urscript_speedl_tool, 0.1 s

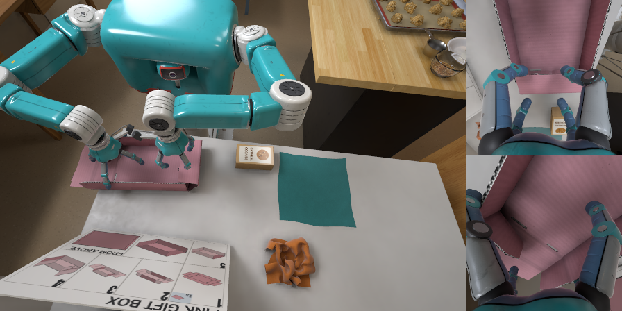R -347 682 326, 1 100 1, -5 1 -100, 126, tips 0 -95 107, 79 0 118, 0 89 112, -79 0 118. L -137 609 312, 1 100 0, -67 1 74, 70, tips 0 42 123, 41 0 123, 0 -41 123, -41 0 123. Base. Camera 1488, 4 88 47, 100 -5 0

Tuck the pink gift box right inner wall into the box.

speedl(in_tool([0.001, 0.002, 0.003, 0.00, 0.00, 0.00]), a=5) # right
rq_move(0) # right
set_thumb([0.000, 0.000, 0.000]) # right
set_index([0.000, 0.000, 0.000]) # right
set_middle([0.000, 0.000, 0.000]) # right
set_ring([0.000, 0.000, 0.000]) # right
speedl(in_tool([-0.031, -0.025, 0.006, -0.14, 0.19, -0.01]), a=5) # left
rq_move(113) # left
set_thumb([0.000, 0.000, 0.000]) # left
set_index([0.000, 0.000, 0.000]) # left
set_middle([0.000, 0.000, 0.000]) # left
set_ring([0.000, 0.000, 0.000]) # left
set_base([0.000, 0.000, 0.00])
